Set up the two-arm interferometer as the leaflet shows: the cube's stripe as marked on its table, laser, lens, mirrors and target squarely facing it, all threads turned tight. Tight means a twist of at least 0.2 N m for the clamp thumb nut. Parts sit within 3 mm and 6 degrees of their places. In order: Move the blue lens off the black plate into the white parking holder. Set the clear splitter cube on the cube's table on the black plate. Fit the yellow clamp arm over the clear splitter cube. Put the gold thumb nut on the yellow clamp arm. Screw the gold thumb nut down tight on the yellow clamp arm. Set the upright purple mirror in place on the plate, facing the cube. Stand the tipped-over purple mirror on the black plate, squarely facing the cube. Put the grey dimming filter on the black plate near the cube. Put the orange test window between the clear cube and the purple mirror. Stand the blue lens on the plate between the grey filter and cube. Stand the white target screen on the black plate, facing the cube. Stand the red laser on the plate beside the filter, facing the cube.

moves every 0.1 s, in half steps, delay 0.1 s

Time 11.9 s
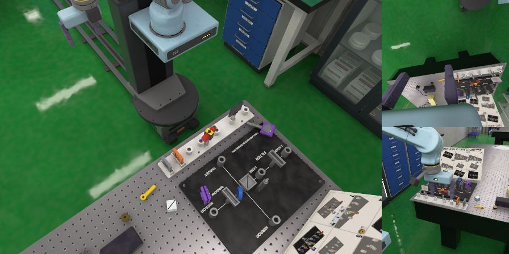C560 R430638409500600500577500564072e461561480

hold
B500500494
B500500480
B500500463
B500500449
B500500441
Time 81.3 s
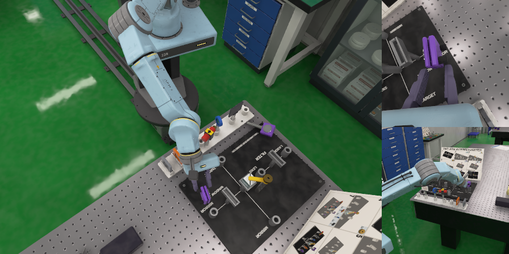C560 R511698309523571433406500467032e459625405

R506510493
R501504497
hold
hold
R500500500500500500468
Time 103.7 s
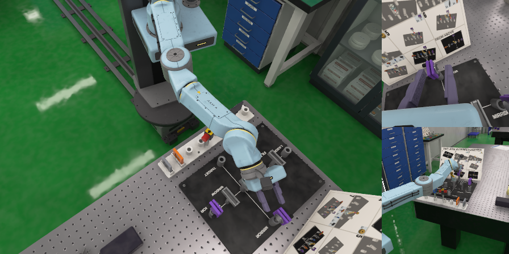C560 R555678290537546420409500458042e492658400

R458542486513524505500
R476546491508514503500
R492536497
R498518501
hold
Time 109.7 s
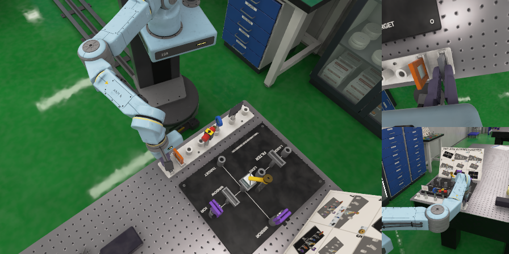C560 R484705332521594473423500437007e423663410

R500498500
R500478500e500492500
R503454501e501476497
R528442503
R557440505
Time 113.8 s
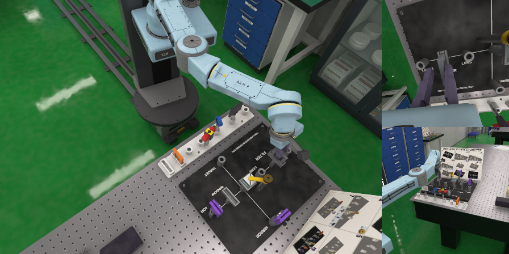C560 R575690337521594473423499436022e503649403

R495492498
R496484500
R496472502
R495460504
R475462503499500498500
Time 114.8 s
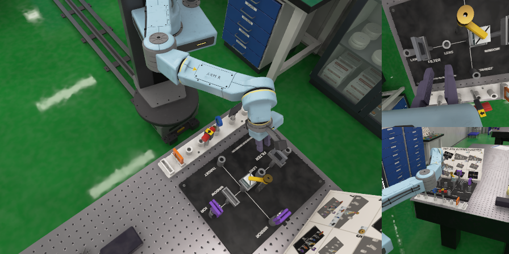C560 R555681337526591468423499437022e479644399

R370528504490500492500e350532513
R370534504490500492500e357542523
R370534504490500492500e365548531
R370536504491500491500e373554540
R373536505491500491500e379558548
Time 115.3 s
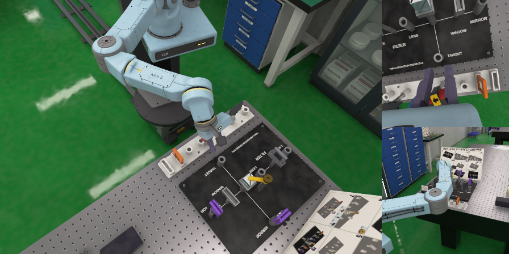C560 R520688339533585458423499437022e439653403

R383536504491500491500e395562554
R394528504490500493500e412550553
R420522503494500496500e441538540
R448514502497500497500
R474508501
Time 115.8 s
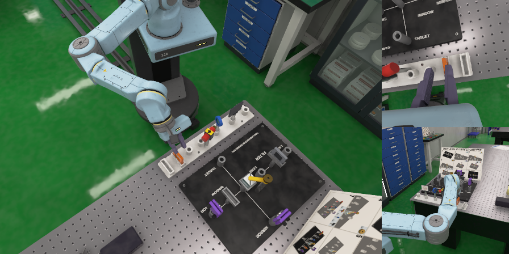C560 R493696340538579452423499437022e413667416

hold
hold
hold
R507512501
R514524502
R515532500
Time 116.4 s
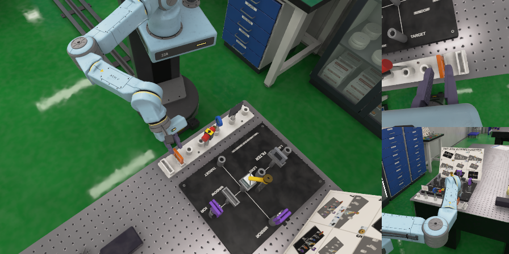C560 R491697340539579452422500437022e411669418

R510532498e508530499
R505526498
R504516498499500498478
R503506501
R502502499500500500500
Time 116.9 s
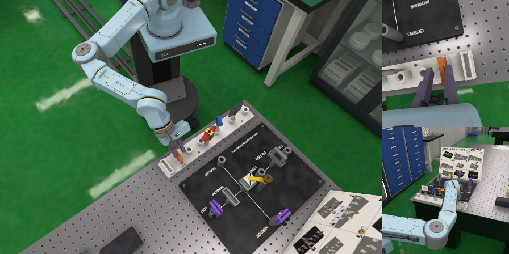C560 R494704340539579452423500437021e413674418

hold
R500500500
hold
R500496500
R500476500
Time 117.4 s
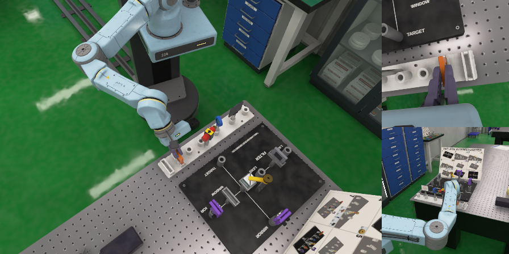C560 R494705340539579452423500437007e413674418

R505454496
R528454479e529466476
R553464456e557476461
R573466438e584476449
R583460432e601466446
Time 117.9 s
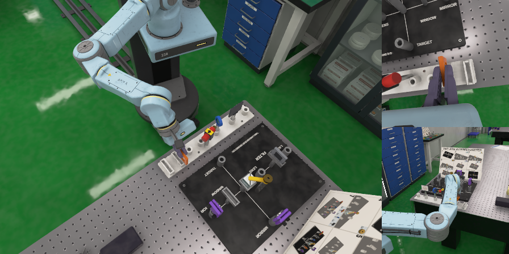C560 R500696335539579452423500437007e419668413

R589460429e609466451
R586458428e614468457
R581462432
R572466441
R555474456
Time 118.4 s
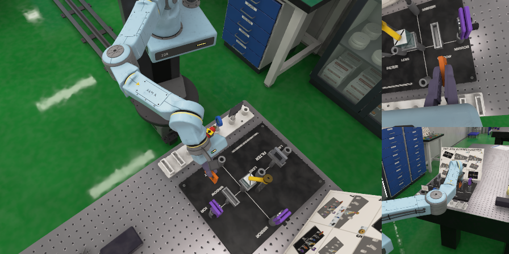C560 R522686316539579453423500437007e449659400

R535482471
R515492484
hold
hold
hold
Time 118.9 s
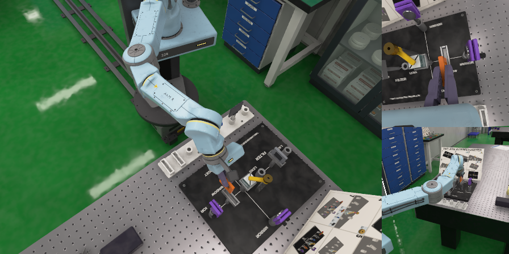C560 R531682309539579452423500437007e463655398

R508502490
R517506479498500501500
R523514474
R520518476
R513516485499502498500
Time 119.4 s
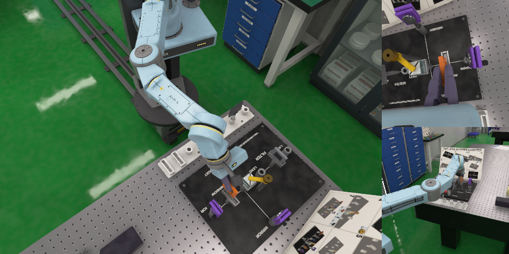C560 R534683306539579452423499437007e470655398

R506516493
R499516498
R500518500
R500514500
R500512500
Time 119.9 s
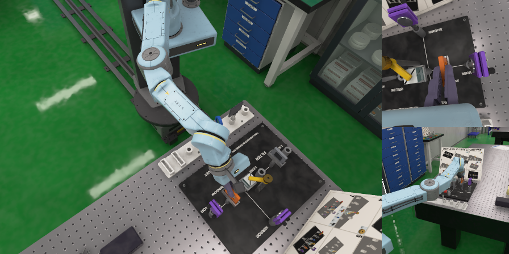C560 R535688304539578451422500437007e474657398

R500506500
hold
hold
R500498500
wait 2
R500500500500500500515
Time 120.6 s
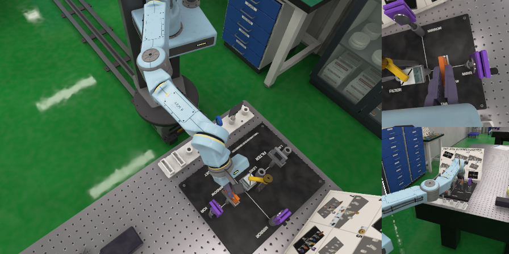C560 R535690303539578451422500437007e473658398

hold
hold
hold
hold
hold
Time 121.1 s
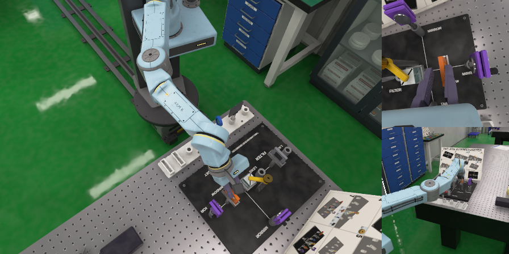C560 R535689303539578451422500437022e474658398

hold
R497498497
R493490499
R494482501
R494472505e491490500
R493462508e486490502
R490464522
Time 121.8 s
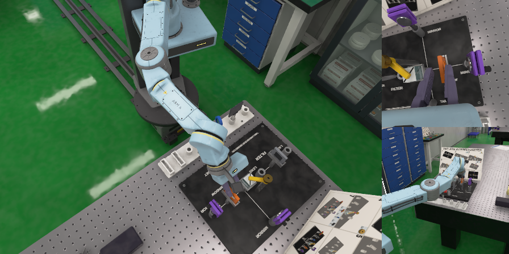C560 R534686304539578451422500437022e472657398

R489478544501504502500
R490492561503508503503
R491498577506510504500
R491502592506510504500e428482511
R489504602506510504500e431482513
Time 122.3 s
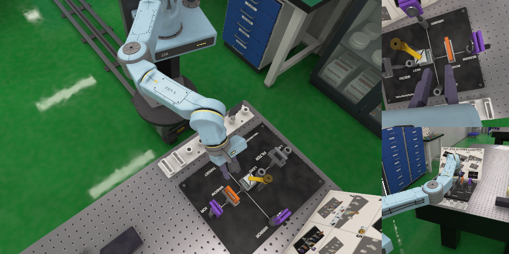C560 R532680317535580451419499441025e457653399

R487508611506512504500e433472517
R486512620509514505500e441462520
R485514623511514504500e453454521
R486514620509514505500e459456521
R488510609508514503500e471458518
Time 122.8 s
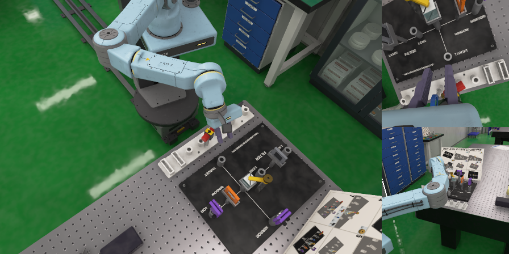C560 R528682347527583452413500451025e440645404

R490510590507510501500e481460515
R495508566505508502500e492468510
R497504543
R497504519503502501500
hold
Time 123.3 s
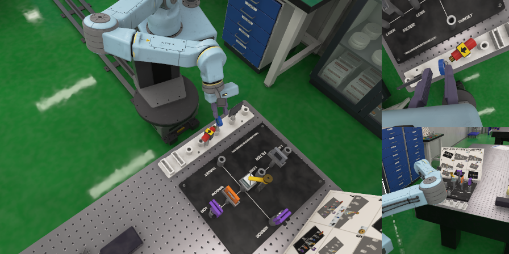C560 R526684368521586453409500458025e435636407

hold
R504512498
R505524498
R507530497
R507528497e509524491
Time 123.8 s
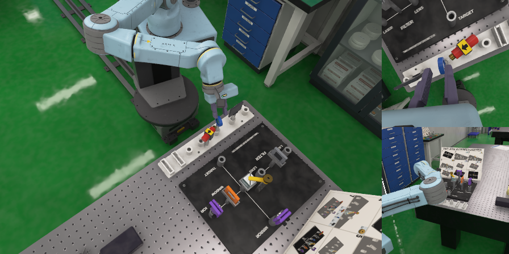C560 R526687369521586454409500459025e436637407

R505522498e506524493
R504514500500500500475
hold
hold
hold
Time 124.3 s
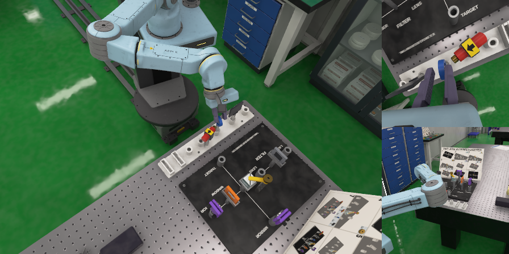C560 R528692368521586454409500459015e437641406

hold
hold
R500498500
R500488500
R500474500
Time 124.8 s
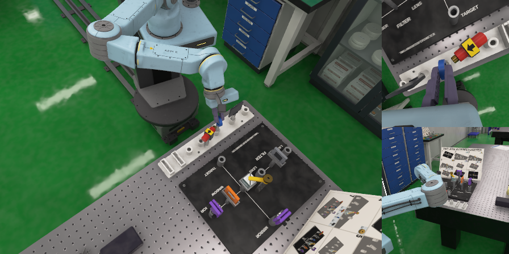C560 R528692368521586454409500459010e437641406

R500460500e502472505
R504456494e504474505
R524466471500496500500e525492493
R550480445500490500500e548514480
R566490424500484500500e569528473
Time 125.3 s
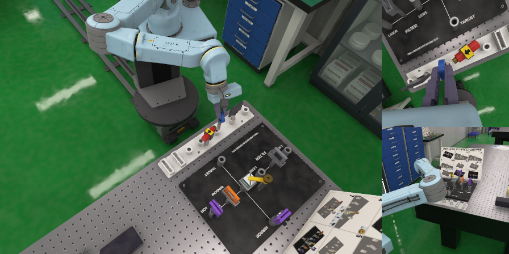C560 R530683366521586454409500458010e439636406

R576488415500482500500e582530474
R580486411500482500500e592536476
R580486411498482501500e601532481
R572488417497484499500e602526487
R566488426497486499500e597518496
